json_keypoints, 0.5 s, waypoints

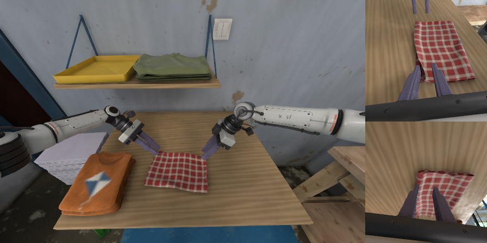R 490 -103 908, -5 44 -90, -98 14 13, 33. L 523 130 893, -22 -71 -67, -97 12 19, 28. Base. Head 0 40. Camera 155 0 1384, 77 0 -64, 0 -100 0
{"right": {"points": [496.3, -156.4, 1015.7, 516.1, -107.1, 905.0, 464.2, -99.5, 911.6]}, "left": {"points": [549.0, 214.5, 974.0, 499.0, 132.5, 898.1, 546.1, 126.7, 888.8]}, "base": [0.0, 0.0, 0.000], "head": [-0.001, 0.700]}

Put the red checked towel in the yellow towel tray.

{"right": {"points": [485.9, -115.3, 1035.0, 513.6, -99.6, 915.9, 457.3, -91.6, 917.4]}, "left": {"points": [530.6, 211.1, 981.4, 489.0, 128.3, 900.8, 540.9, 121.5, 898.0]}}
